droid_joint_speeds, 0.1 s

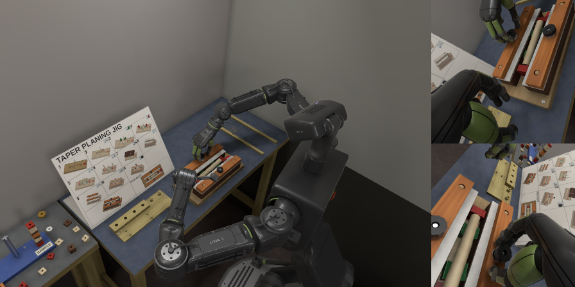R joints 99 43 -109 98 111 -42 -27, 493 -101 103, 0 0 -100, 33 95 0, 33, tips 16 24 125, 24 71 126, 7 74 126, -10 40 66, -21 39 59. L joints 90 57 -91 123 78 -54 20, 423 126 137, 0 0 -100, -64 77 0, 37, tips 15 -21 124, 24 -72 126, 6 -73 125, -10 -40 66, -22 -39 59. Torso joints 437. Base. Camera -56 835 1204, 34 -64 -68, -85 -52 7

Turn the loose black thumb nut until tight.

[-0.11, -0.01, 0.13, -0.29, 0.15, -0.15, -0.31, 0.69, 0.000, 0.000, 0.000, 0.000, 0.000, 0.000, -0.001, -0.012, -0.001, 0.000, 0.000, 0.000, 0.000, 0.000, 0.000, 0.00, 0.01, 0.00, 0.01, 0.00, 0.00, 0.00, 0.62, 0.000, 0.000, 0.000, 0.000, 0.000, 0.000, 0.000, 0.000, 0.000, 0.000, 0.000, 0.000, 0.000, 0.000, 0.000, 0.000, 0.000, 0.000, 0.00]
